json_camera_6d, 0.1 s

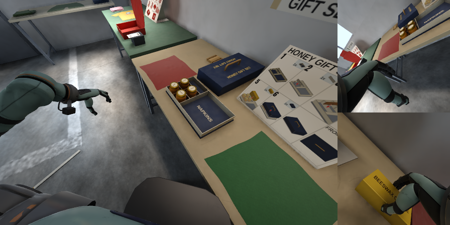R 754 248 347, 4 58 81, 93 -31 18, 45, tips 13 10 105, 18 67 105, 3 68 105. L -287 -26 484, 4 58 82, -46 73 -50, 63, tips 13 -1 105, 17 -78 106, 4 -77 105. Base. Camera 511, -4 -58 -81
{"right": {"position": [0.754, 0.248, 0.347], "rotation": [-0.355, -0.754, 0.553, 0.934, -0.309, 0.178], "gripper": 0.045, "thumb": [0.013, 0.010, 0.105], "index": [0.018, 0.067, 0.105], "middle": [0.003, 0.068, 0.105]}, "left": {"position": [-0.287, -0.026, 0.484], "rotation": [0.886, 0.358, -0.295, -0.462, 0.734, -0.498], "gripper": 0.063, "thumb": [0.013, -0.001, 0.105], "index": [0.017, -0.078, 0.106], "middle": [0.004, -0.077, 0.105]}, "base": [0.000, 0.000, 0.000]}

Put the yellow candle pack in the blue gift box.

{"right": {"position": [0.755, 0.244, 0.342], "rotation": [-0.355, -0.754, 0.553, 0.934, -0.309, 0.178], "gripper": 0.031, "thumb": [0.014, 0.022, 0.104], "index": [0.018, 0.058, 0.104], "middle": [0.003, 0.065, 0.105]}, "left": {"position": [-0.287, -0.026, 0.484], "rotation": [0.886, 0.357, -0.295, -0.462, 0.734, -0.498], "gripper": 0.064, "thumb": [0.013, -0.001, 0.105], "index": [0.017, -0.078, 0.106], "middle": [0.004, -0.077, 0.105]}, "base": [0.000, 0.000, 0.000]}
